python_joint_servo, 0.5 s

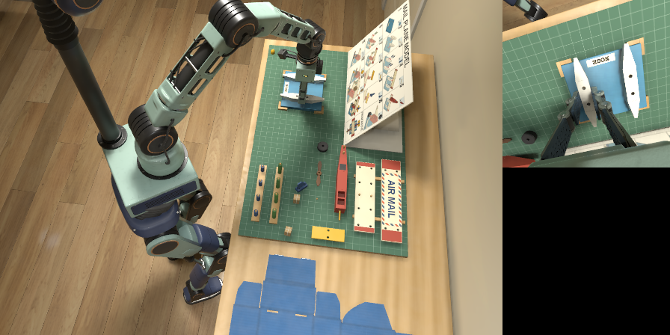R joints -2 40 10 94 -9 47 50, 555 84 913, 0 0 -100, 56 83 0, 23. Torso joints 378. Base. Camera -35 -756 2176, 21 45 -87, 90 -44 -1
arm.servo_j([-0.032, 0.693, 0.174, 1.645, -0.150, 0.816, 0.866])
arm.gripper.move(0.023)
torso.move(0.378)
base.move(0.000, 0.000, 0.000)

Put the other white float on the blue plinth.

arm.gripper.move(0.036)
